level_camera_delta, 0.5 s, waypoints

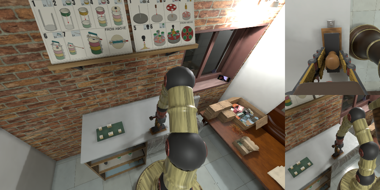R 144 902 531, 0 100 0, 32 0 -95, 39. Camera 953, 0 69 72, 100 0 0

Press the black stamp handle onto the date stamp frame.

R500502500500500500523
